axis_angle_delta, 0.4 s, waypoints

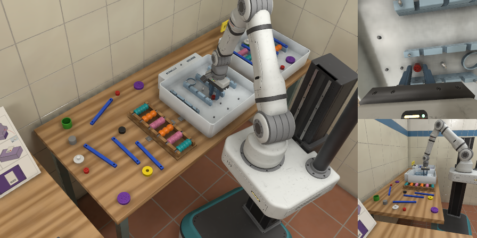R -42 -429 58, 0 1 -100, 20 -98 -1, 29. Base. Camera 796 485 1255, -38 -54 -75, -85 51 7

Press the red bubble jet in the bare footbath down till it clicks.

position: 0.0 0.0 0.9
base: 0.0 0.0 0.0
